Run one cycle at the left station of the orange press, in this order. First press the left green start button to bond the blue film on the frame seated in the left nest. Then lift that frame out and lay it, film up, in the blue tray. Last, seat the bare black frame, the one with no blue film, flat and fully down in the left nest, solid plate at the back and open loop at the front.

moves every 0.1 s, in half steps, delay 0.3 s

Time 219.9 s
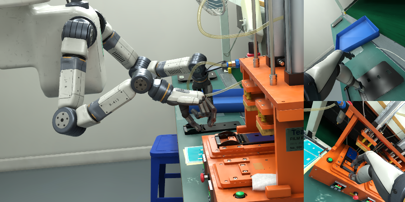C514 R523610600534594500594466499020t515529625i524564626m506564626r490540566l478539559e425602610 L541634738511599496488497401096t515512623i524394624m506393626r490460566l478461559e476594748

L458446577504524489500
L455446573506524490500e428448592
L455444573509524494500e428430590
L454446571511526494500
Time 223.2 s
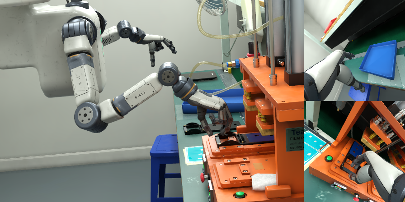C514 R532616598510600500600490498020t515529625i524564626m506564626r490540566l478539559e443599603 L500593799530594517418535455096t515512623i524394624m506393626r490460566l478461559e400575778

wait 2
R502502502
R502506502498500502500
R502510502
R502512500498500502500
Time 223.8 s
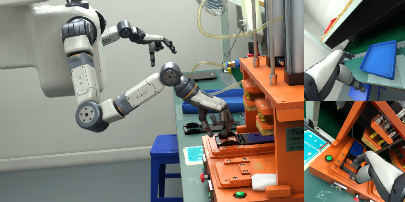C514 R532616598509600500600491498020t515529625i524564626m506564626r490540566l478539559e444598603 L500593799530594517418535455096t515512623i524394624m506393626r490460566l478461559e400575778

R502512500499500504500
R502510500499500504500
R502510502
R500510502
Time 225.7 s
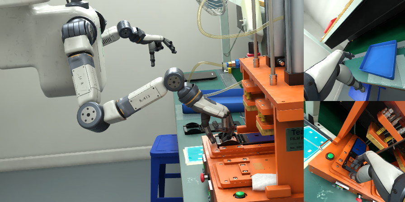C514 R533621598505600499600495498013t515532625i524561626m506561626r490540566l478539559e445599603 L500593799530594517418535455096t515512623i524394624m506393626r490460566l478461559e400575778

Rt501517493i498493496m500493496r500500497l501500498
Rt502524490i498490495m499490495
Rt503522491i498490496r500500497l501500497
Rt502521492r500500497
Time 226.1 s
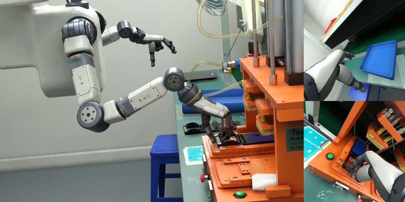C514 R533621598505600499600495498009t515534625i524557626m506558625r490540566l478539559e445599603 L500593799530594517418535455096t515512623i524394624m506393626r490460566l478461559e400575778

Rl501500498
Rr500500497l500500498
hold
Rt503521492r500501497l500500498
R498488500499500496500
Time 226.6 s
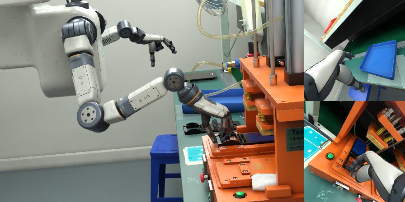C514 R533621598505600499600495498007t515536624i524557625m505557625r490540561l479539555e445599603 L500593799530594517418535455096t515512623i524394624m506393626r490460566l478461559e400575778

R496472501500500490500r500501498l500501498
R485464499499500488500
R469464501499498488500
R439484501500494492500r500501499l500501499
R410508501501490494500
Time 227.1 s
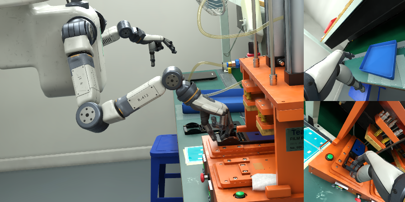C514 R533619599509600498600491498007t515536624i524557625m505558625r490541558l479540553e443599603 L500593799530594517418535455096t515512623i524394624m506393626r490460566l478461559e400575778

R395514505502488498500
R393506507502484500500i497489496r499501499e395490523
R399492514500478502500
R409478524501472506500
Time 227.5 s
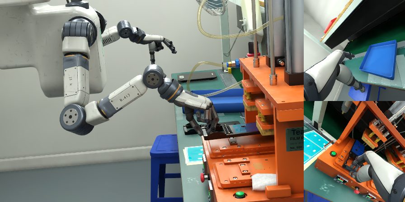C514 R521615599516599499599484503007t515536624i524558625m505558625r490542557l478541551e429599604 L500593799530594517418535455096t515512623i524394624m506393626r490460566l478461559e400575778

R435466539502466508500
R466458552502464508500
R499454568500464508500
R525456578500468508500
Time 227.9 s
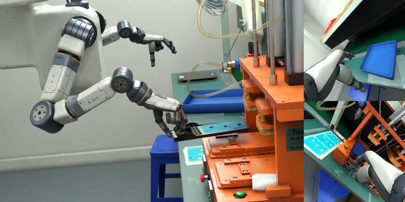C514 R499614602515599501597485518007t515536624i523558626m505557625r490543556l478541551e409595607 L500593799530594517418535455096t515512623i524394624m506393626r490460566l478461559e400575778

R546474580500484508500
R560492577499502506500
R557518571499518504500
R546542570498528502500e561532527
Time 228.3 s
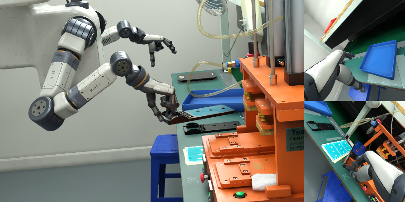C514 R497605616508600504590491542007t515536624i523558626m505557625r490543556l478541551e414591597 L500593799530594517418535455096t515512623i524394624m506393626r490460566l478461559e400575778

R529560565498530502500e532548552
R515568566498532502500
R505574571498530502500
R500574576498526502500t502520492
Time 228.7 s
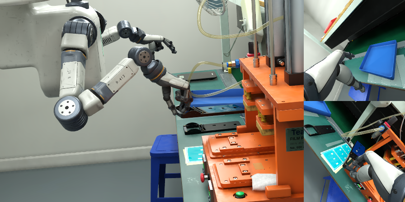C514 R508608632504600502594496533007t515536624i523558626m505557625r490543556l478541551e431593595 L500593799530594517418535455096t515512623i524394624m506393626r490460566l478461559e400575778

R500570584498520502500
R503560589498516500500
R507548595498514498500
R510540600497510495500e520514565
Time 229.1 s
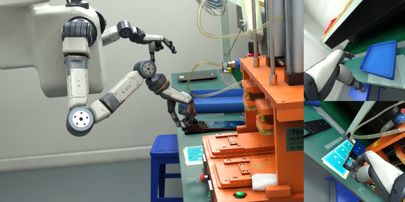C514 R509624647501600500599499512007t515536624i523558626m505557625r490543556l478541551e433603610 L500593799530594517418535455096t515512623i524394624m506393626r490460566l478461559e400575778

R510532602500508490500e539506538
R510530600501506487500e547502527
R505528589501504487500e534502533
R503524579501502487500t501519493i499488495e515502542
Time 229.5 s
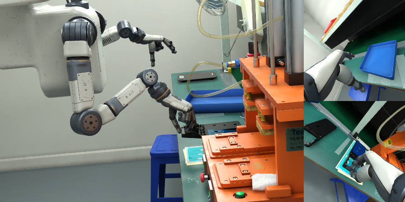C514 R511635668501600499600499501006t515536624i523558626m505558625r490543556l478541551e435608627 L500593799530594517418535455096t515512623i524394624m506393626r490460566l478461559e400575778

R503524549502500491500
R501528522
R499522504
hold
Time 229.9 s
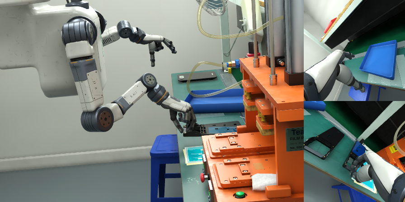C514 R513641687510599499599490498006t515536624i523558626m505558625r490543556l478541551e442609635 L500593799530594517418535454096t515512623i524394624m506393626r490460566l478461559e400575778

hold
hold
hold
R500502500
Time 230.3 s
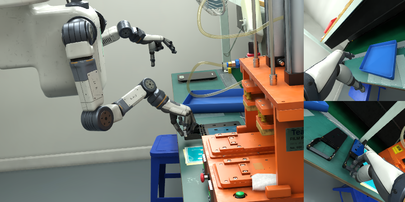C514 R513646690512599499599488498006t514536624i524557625m505558625r490543556l478541551e442609637 L500593799530594517418535455096t515512623i524394624m506393626r490460566l478461559e400575778

R500506500501500504500
R502510500501500506500
R502510500501500506500
R500510500499500506500
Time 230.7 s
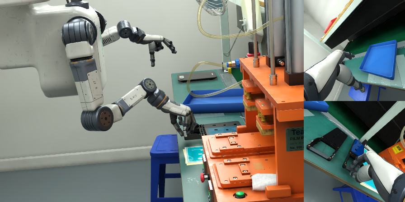C514 R513646690512599499599488498006t514536624i524557625m505558625r490543556l478541551e442609636 L500593799530594517418535455096t515512623i524394624m506393626r490460566l478461559e400575778

R500510500
R502510500
R500510500
R500510500
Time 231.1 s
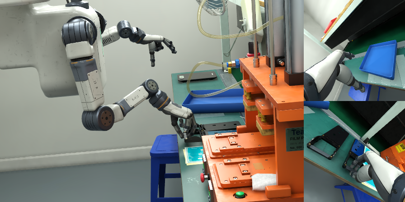C514 R513648690507600500600493498006t514536624i524557625m505558625r490543556l478541551e443609637 L500593799530594517418535455096t515512623i524394624m506393626r490460566l478461559e400575778

R500510500
R500510500t503520492m500490495
R500510500
R500510500
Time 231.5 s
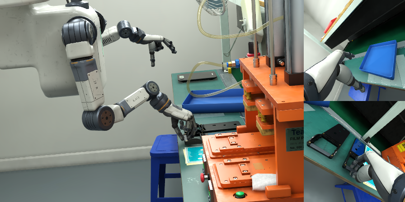C514 R513650690506600500600494498006t514536624i524557625m505558625r490543556l478541551e443609637 L500593799530594517418535455096t515512623i524394624m506393626r490460566l478461559e400575778

R500510500
R500500500
hold
R500500500
